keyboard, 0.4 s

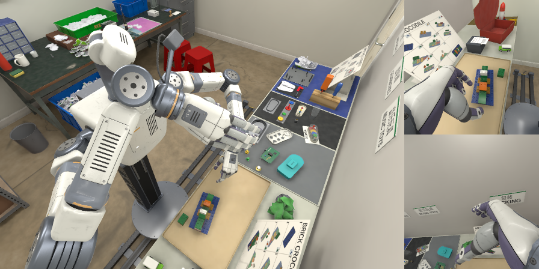R 72 328 321, 61 62 50, 66 -4 -75, 96, tips 15 -12 123, 21 106 124, 4 106 125, -13 107 122, -28 104 102. L 68 865 479, -46 89 -4, -11 -1 99, 36, tips 16 -11 124, 15 -81 125, 6 -43 74, -10 -40 66, -22 -39 59. Base. Camera 1052, 0 77 64, 100 0 0

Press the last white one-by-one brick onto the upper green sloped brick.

L> d1 r1 w1
